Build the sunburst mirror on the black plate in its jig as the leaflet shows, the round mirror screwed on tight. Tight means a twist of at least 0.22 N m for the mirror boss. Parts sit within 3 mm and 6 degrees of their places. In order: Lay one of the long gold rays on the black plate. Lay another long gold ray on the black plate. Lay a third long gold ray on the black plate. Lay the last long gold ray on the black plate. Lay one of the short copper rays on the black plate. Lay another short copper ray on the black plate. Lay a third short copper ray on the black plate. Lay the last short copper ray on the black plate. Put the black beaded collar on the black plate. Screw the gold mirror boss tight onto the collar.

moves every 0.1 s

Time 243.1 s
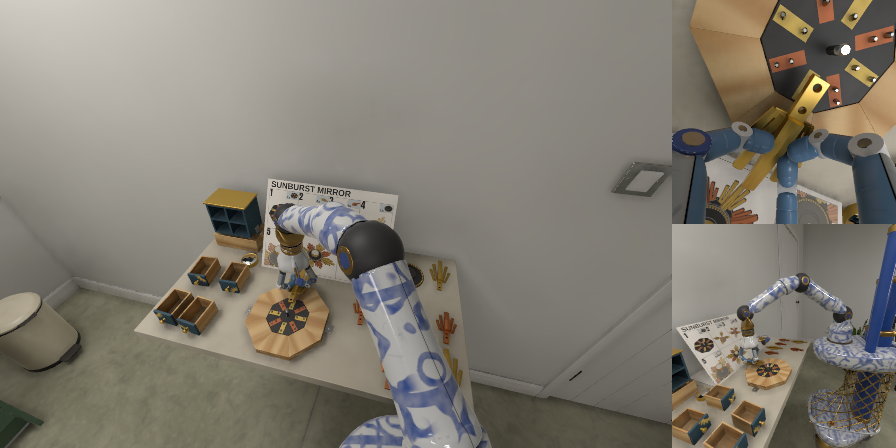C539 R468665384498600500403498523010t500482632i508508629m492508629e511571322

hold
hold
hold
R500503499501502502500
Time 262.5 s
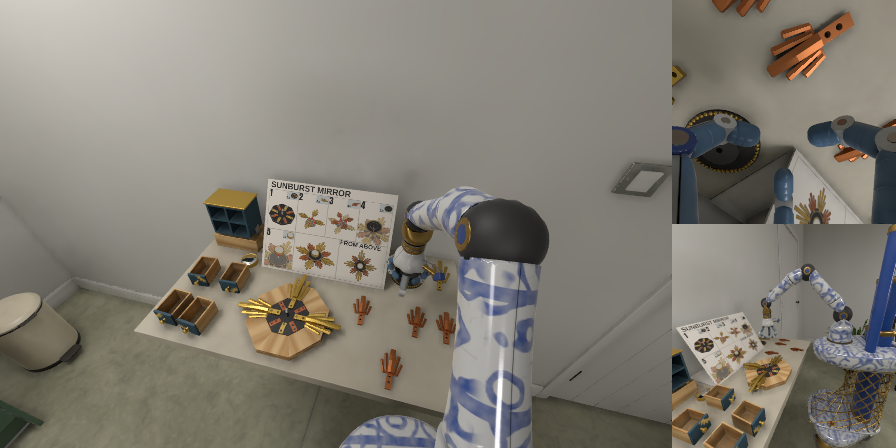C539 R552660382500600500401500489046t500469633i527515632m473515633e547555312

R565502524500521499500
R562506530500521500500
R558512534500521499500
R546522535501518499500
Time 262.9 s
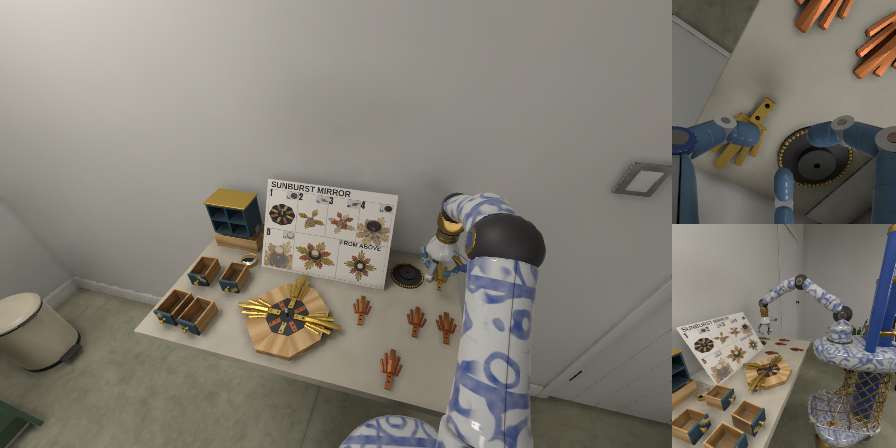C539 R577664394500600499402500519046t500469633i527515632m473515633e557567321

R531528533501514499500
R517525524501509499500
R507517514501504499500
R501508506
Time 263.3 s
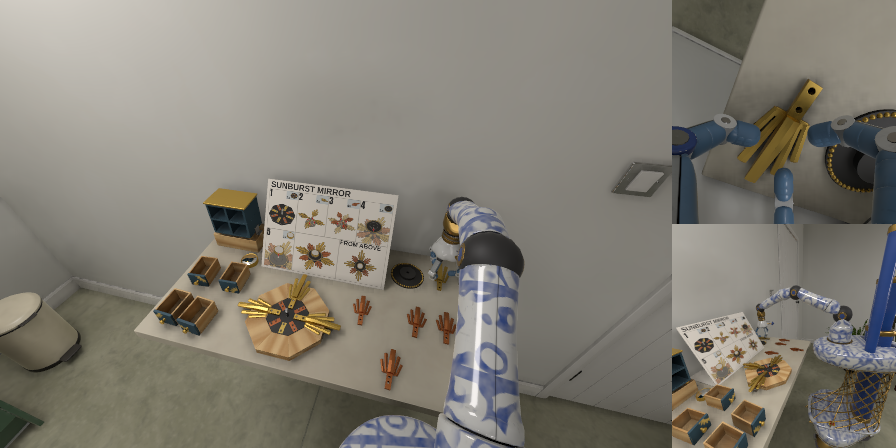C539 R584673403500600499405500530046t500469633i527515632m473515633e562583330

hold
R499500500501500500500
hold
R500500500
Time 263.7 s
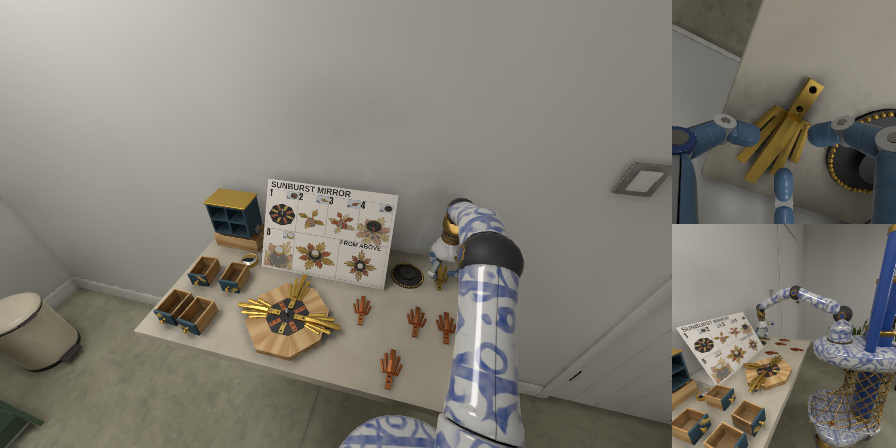C539 R584673403500600500405500530046t500469633i527515632m473515633e562584330

R500501501t500501500i498499500m503499500
R500506502500502500500t500507500i493496500m508496500
R499511503500503500500t500510500i490494500m511494500
R499511502t500511500i490494500m511494500
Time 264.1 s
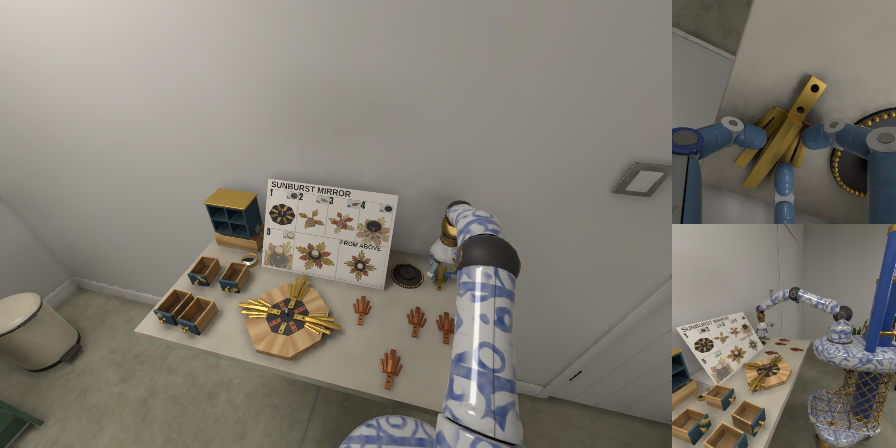C539 R584676404500600500405500532030t500476633i520511633m481511633e562586331

R499507501t500511500i490494500m511494500
R500503499t500509500i494497500m504497500
Rt500495500i496498500m504497500
Rt500498499i498498498m502497498
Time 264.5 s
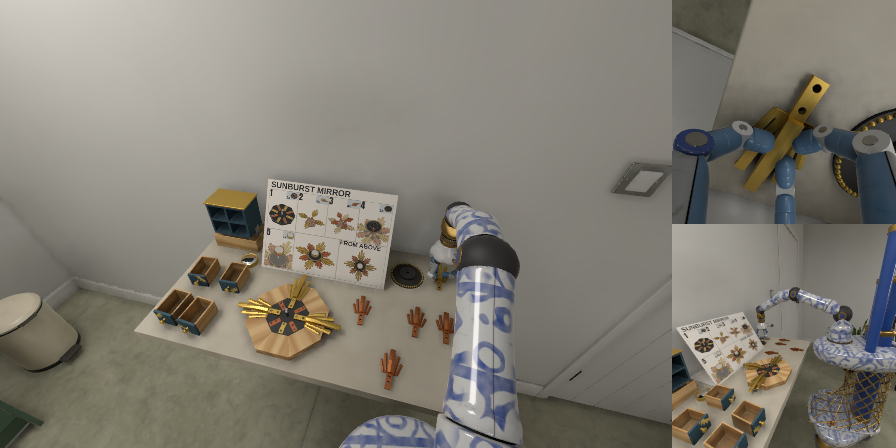C539 R584676404500600500405500533017t500480632i513508633m487508633e562586331

Rt500502496i493495494m508494494
Rt500509495i489493491m512493491
Rt500509495i489494492m512493491
Rt500510496i491493494m509492493
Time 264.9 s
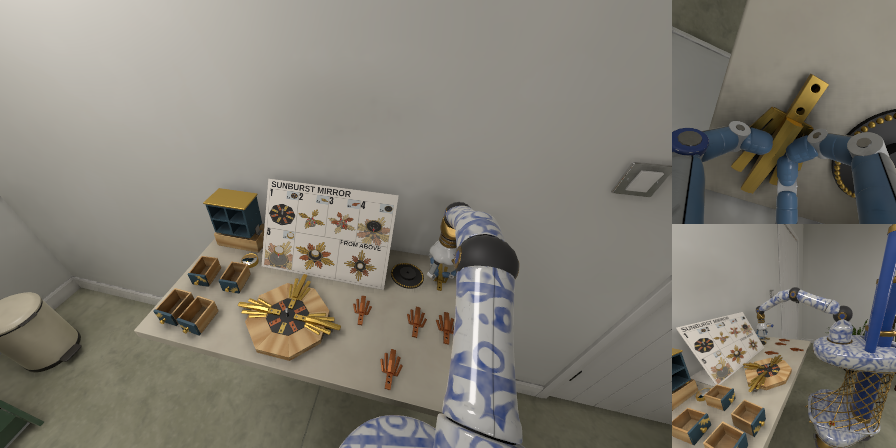C539 R584677404500600500405500532009t500481630i507507629m494507629e562586331

Rt500511496m507491495
R500499500i494492496
R500497499
R499491499500501500500t500511494i494491494m506490493
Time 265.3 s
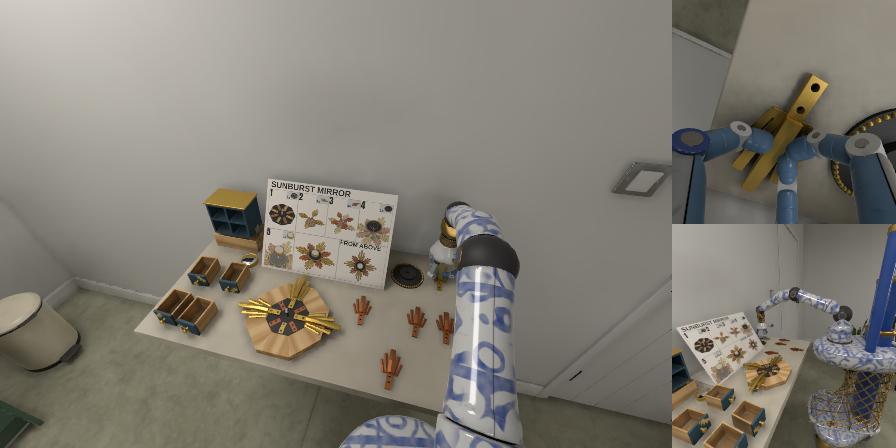C539 R584676404500600500405500533009t500481632i507507630m494507631e562586331

R496482498500503500500
R486470493500510500500
R475463487500518500500
R460468480500529500500
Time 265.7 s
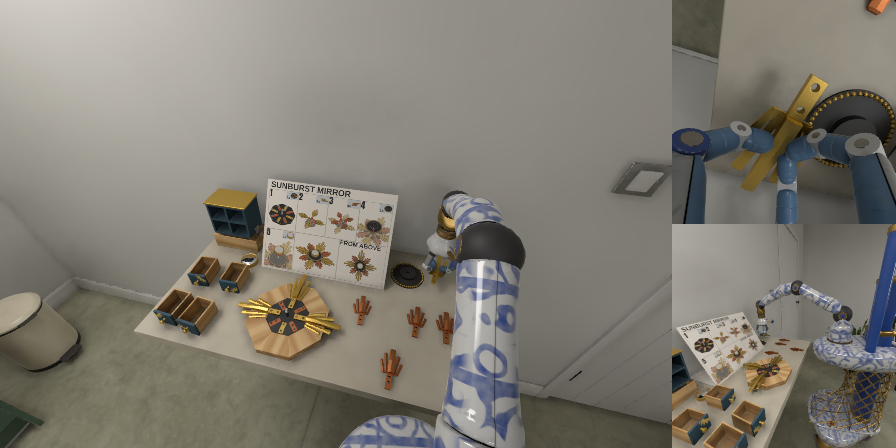C539 R576664400500600501413500550009t500481632i507507630m494507631e558576327

R449480474499537500500t500511493i495490494m506489492
R441491470499542500500
R438496468499544500500
R438498468499544500500
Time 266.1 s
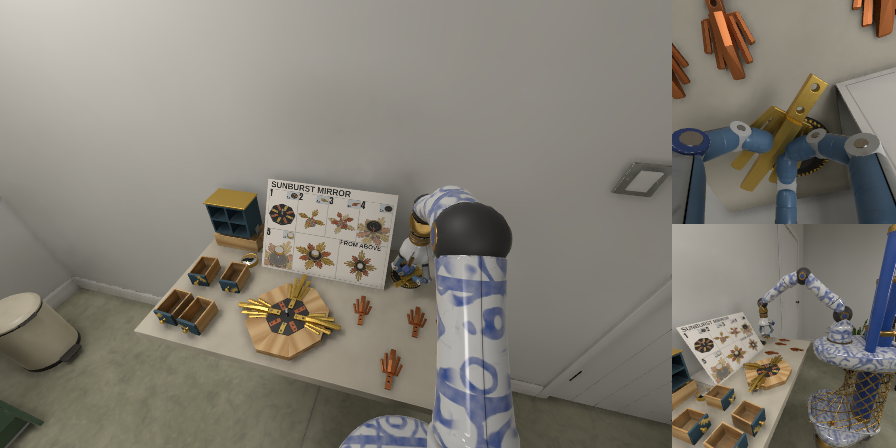C539 R552660388500600501458499591009t500481632i507506630m494506631e542560318

R439499468499545500500i496490494m505489492e457480479
R438500468499545500500
R438499467499544500500
R439499468499544500500
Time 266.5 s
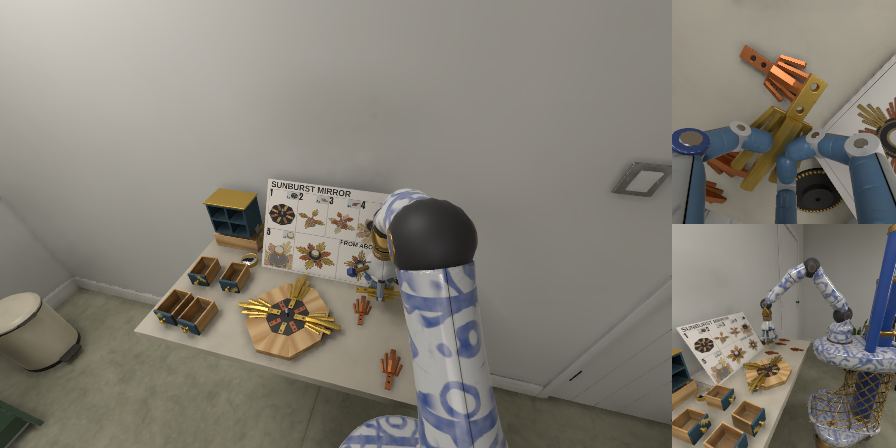C539 R526660374500600501521499598009t500481632i507506630m494506631e525552309

R439499468500545500500t500512492i497490495m504489493
R439500469500545499500
R439500469500544500500
R438499469500544500500
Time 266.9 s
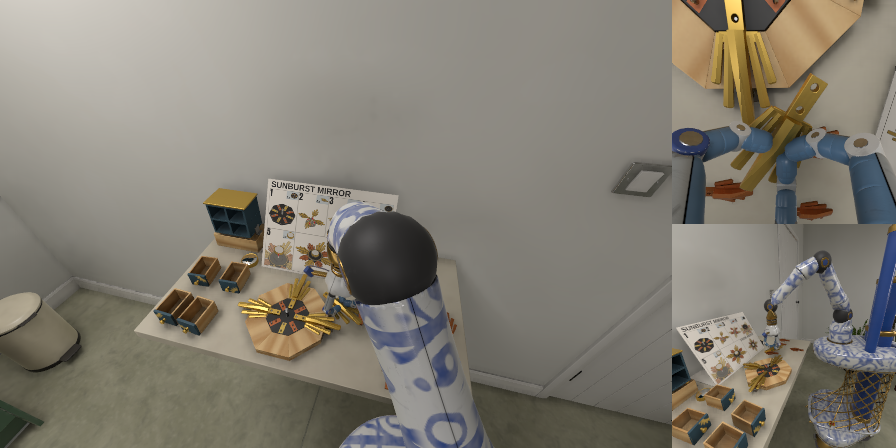C539 R500661361501600501576499565009t500481632i507506630m494506631e511549298

R439499468500545500500
R439500468500545500500i498490496m503488494
R440500469500544500500
R445500472500540500500
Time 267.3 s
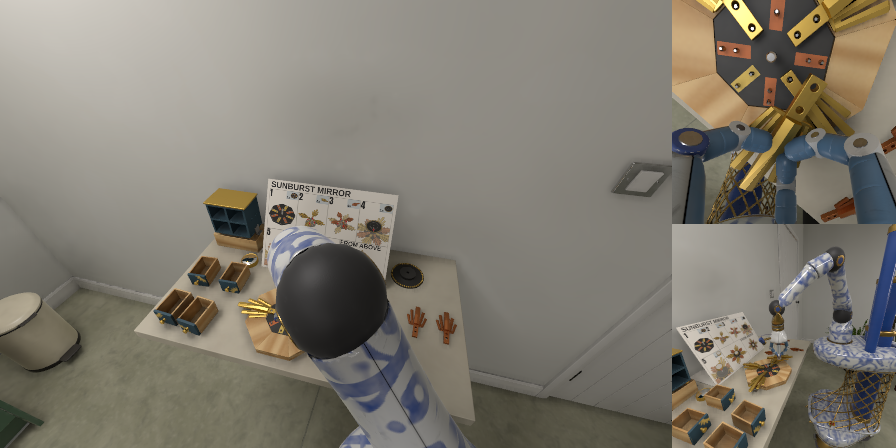C539 R474660348501600501600499507008t500480632i507506631m494506631e497550287

R452502476500535500500
R465508482500526500500
R478513489500517500500t500513491i499490496m502488493
R490514495
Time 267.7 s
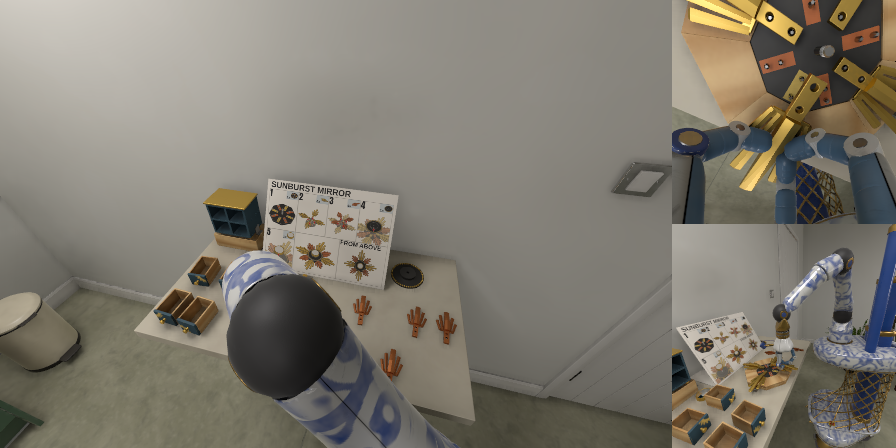C539 R461664341502600500596498473008t500480632i507506631m494506631e488554282

R497512499500502501500
R500506500
hold
hold
hold
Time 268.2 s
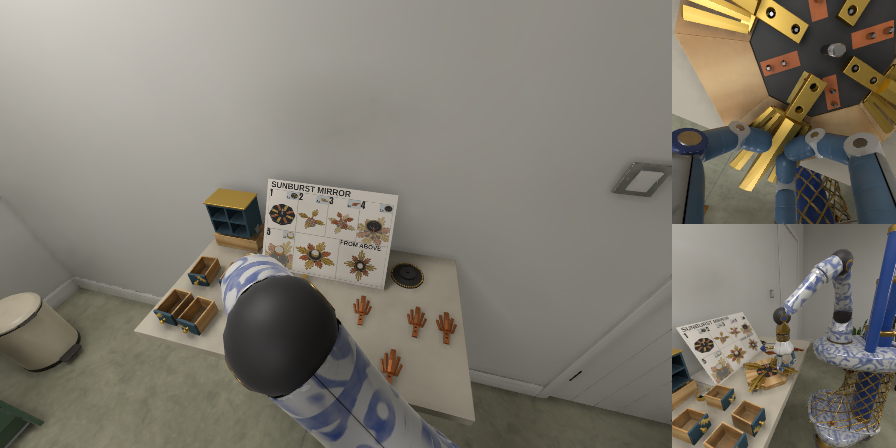C539 R460667341501600500596499473008t500480632i507506631m494506631e487555283

hold
R500503500500500499500
R499505500501499498500
R499506500501499498500
R500505499
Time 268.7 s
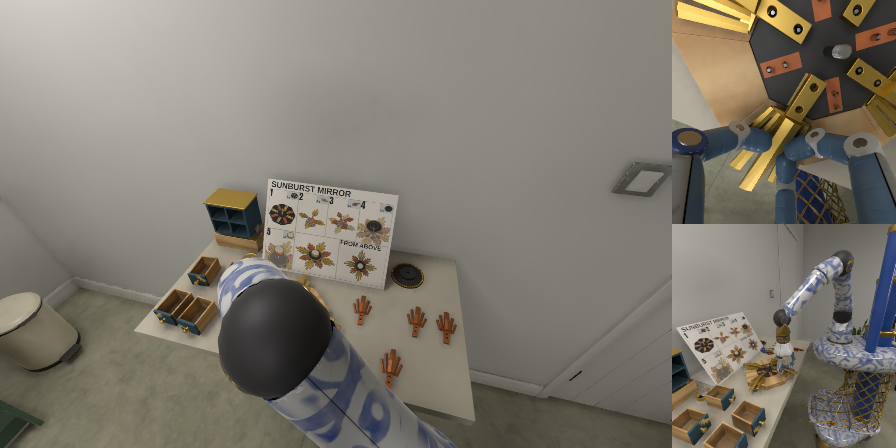C539 R460669341503600501596497474008t500480632i507506631m494506631e485557283

R500505499
R500505500
R500505500
R501504500
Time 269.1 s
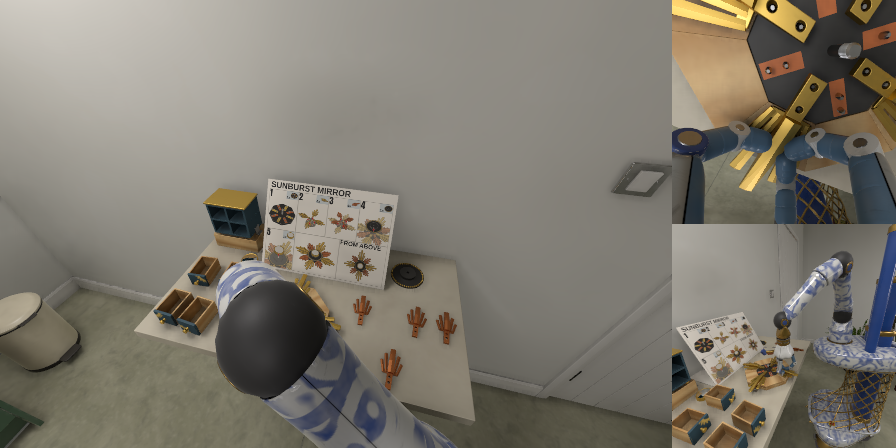C539 R460671341503600501596497474008t500480632i507506631m494506631e484558283

R501502500
Ri500490496m502489494
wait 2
Rt500507496i499496499m502496498
R500499500t500499500i499500500m500499500
Ri501500500m499500500
R500498500t500498500i502501500m498501500
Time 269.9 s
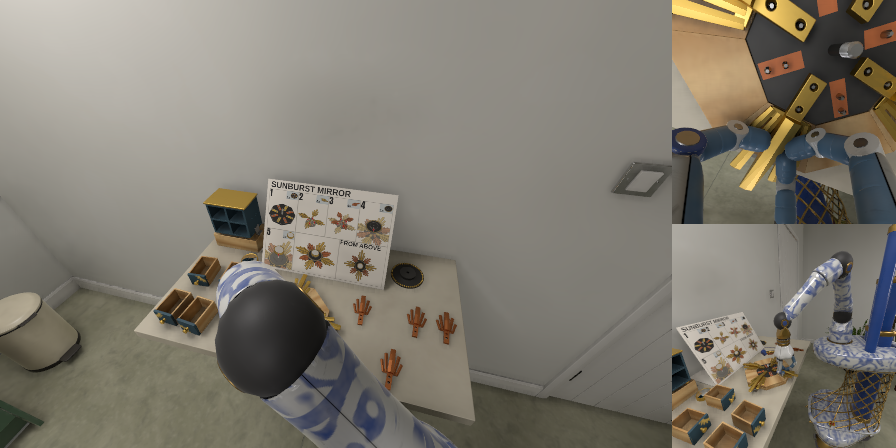C539 R460671341503600501596497474011t500478632i507506631m493506631e484558283

R501492501500499500500t500498500i502501500m498501500
R502484501500496500500t500497500i503502500m497501500
R507477503499488500500t500493500i511506501m488506501
R513474507499478500500t500489502i516508501m483509501
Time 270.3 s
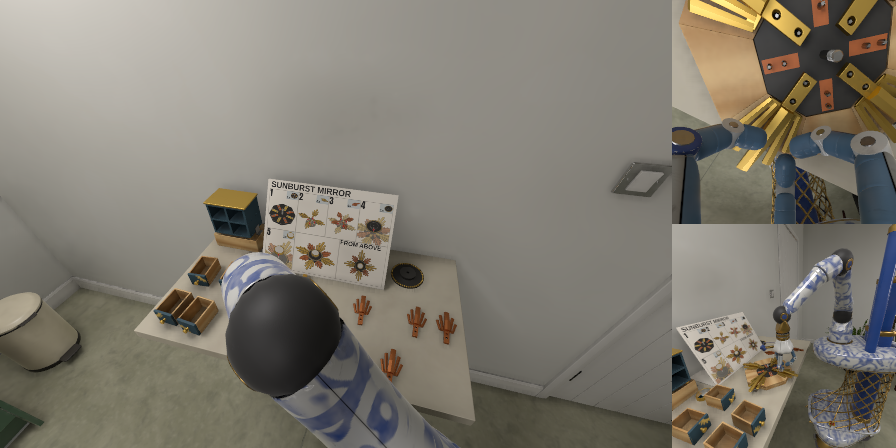C539 R462664342503600501599497486023t500473632i513509631m487509632e487555282

R521482512499465500500i515507501m484508501
R527492515499455500500t500496500i511505501
R531498517499450501500t500501499
R533499517499447501500e524493516
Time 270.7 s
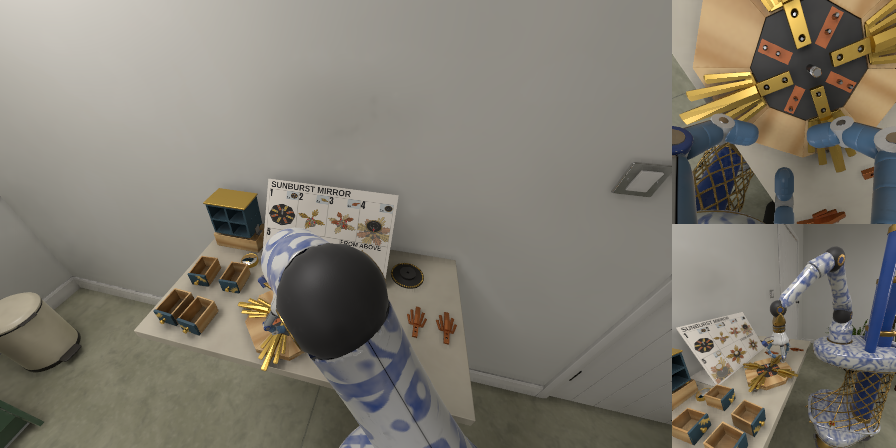C539 R474661349501600502587498549046t500468633i526515632m474515632e497550287

R533500517499446501500e523495515
R532500518499446501500
R533500518499446500500
R533500518499446500500
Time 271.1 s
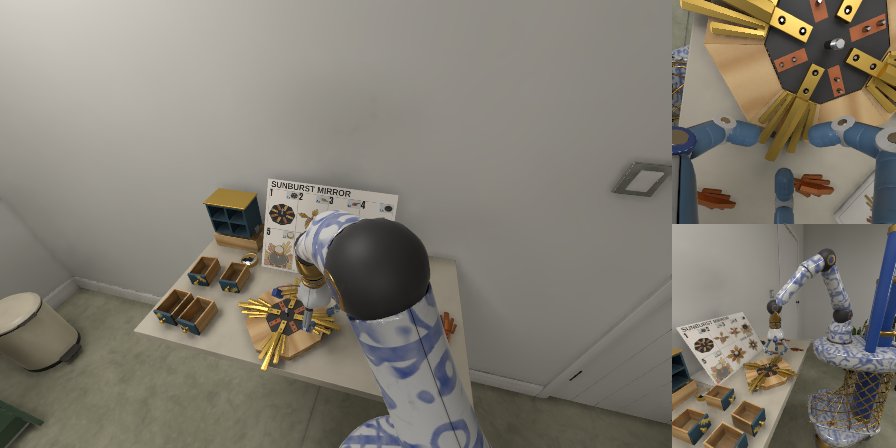C539 R488660356500600502526498596046t500469633i527516632m474516633e507548294

R532500517499446500500
R532500518499446500500
R533499518499445500500
R533501518499446500500
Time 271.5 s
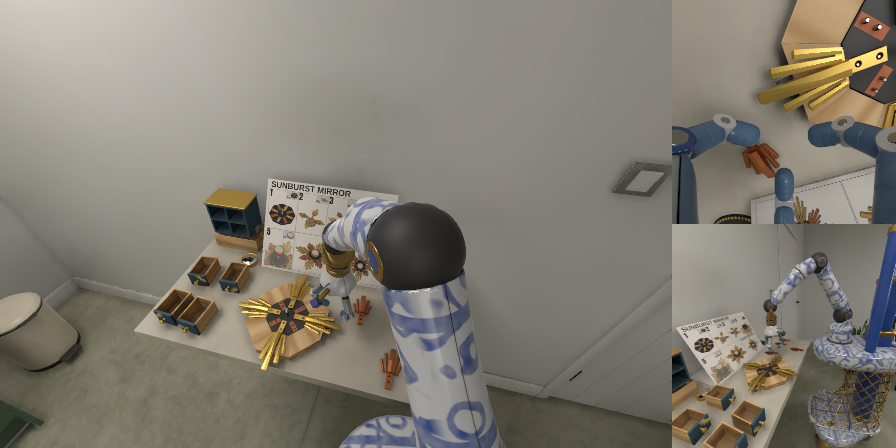C539 R501660364500600500450499587046t500469633i527516632m474516633e518548301

R532506518500446500500
R531512517500448500500
R527521514500455500500
R521526511500464500500
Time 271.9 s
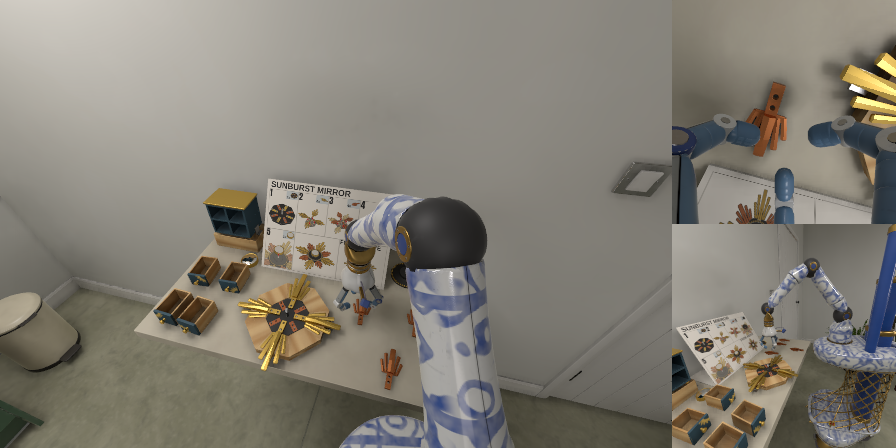C539 R514667370500600500406500534046t500469633i527516632m474516633e527552309

R513523507500477500500
R507516504500488500500
R503508501500495500500
hold
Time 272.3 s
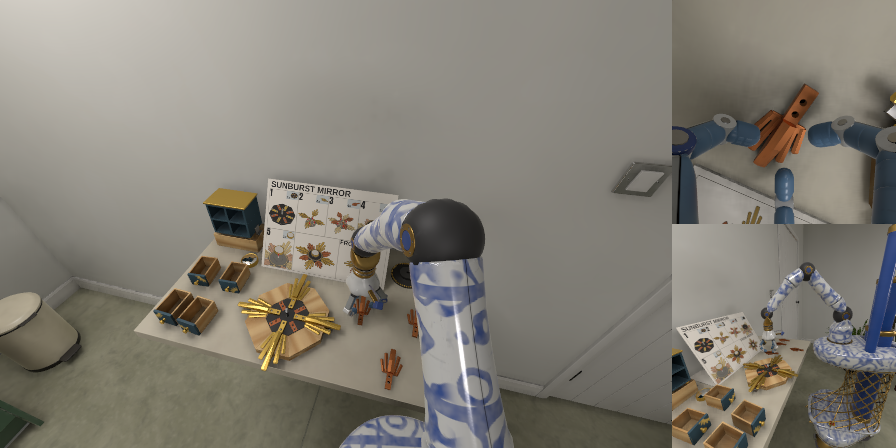C539 R516673372500600499401500517046t500469633i527516632m474516633e531556314

hold
hold
R500506500501502500500t500502500i498499500m502498500
R499513500501504500500t500507500i493496500m507496500
R499512500t500510500i490494500m510494500
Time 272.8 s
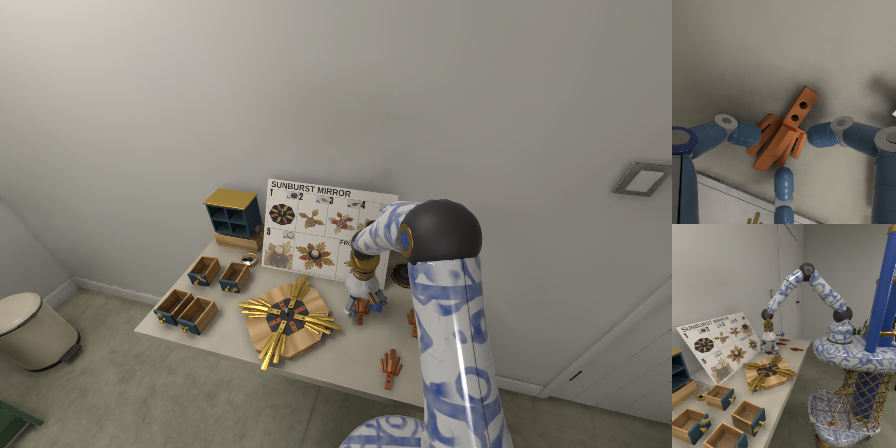C539 R516676372500600500402500520042t500471633i525515632m475514633e530557315

R500507500t500511500i490494500m510494500
Rt500511500i490494500m510494500
Rt500509500i491495500m508495500
R499503500t500495501i496498501m504498501
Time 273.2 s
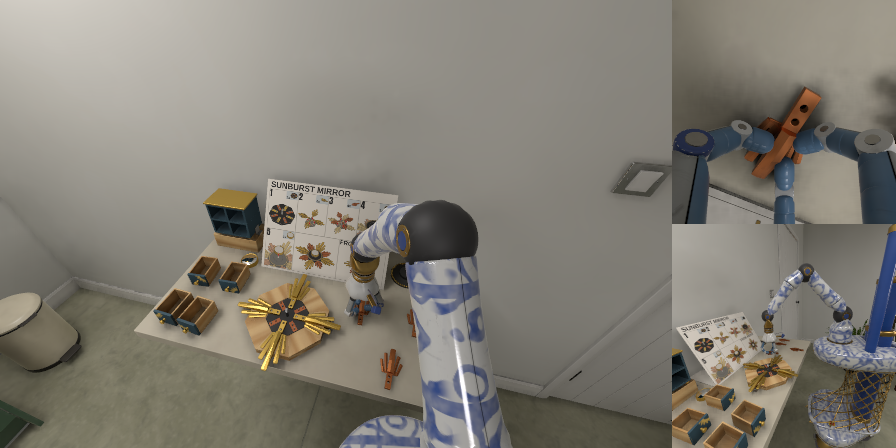C539 R516677372500600501402500521017t500482633i514508632m486509632e530558316

Rt500493500i502500500m504497500
Rt500501498i497497497m504497497
Rt500508496i491495493m508495493
Rt500513494i486492490m512493490
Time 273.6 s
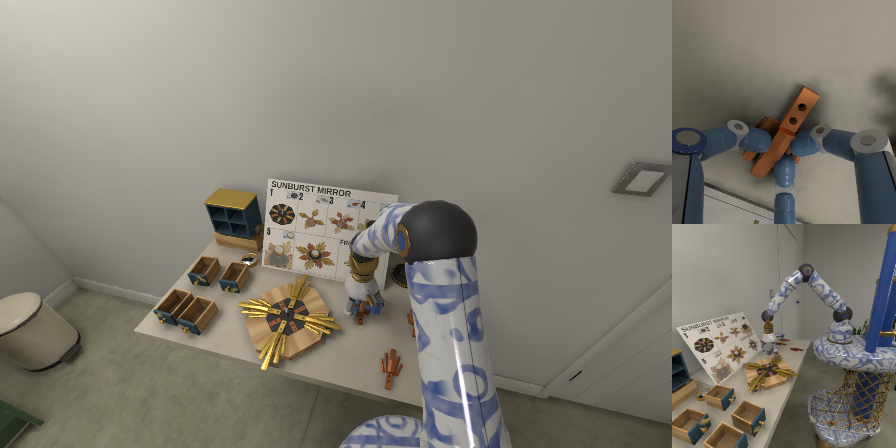C539 R516677372500600501402500521014t500480631i511507631m490507631e530558316

Rt500511495i489493492m510492492
R500499500i493492494
R500496500
R499490500500501500500m508492493e497495495
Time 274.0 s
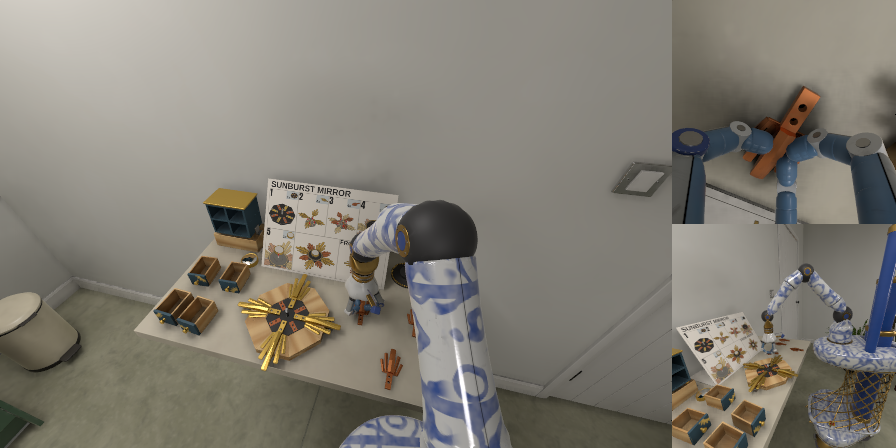C539 R516677372500600500402500521010t500481631i507507630m493507630e530558315

R496482500500504500500i493491493e495492491
R484471501500511500500
R471464502500519500500
R455469503500529500500
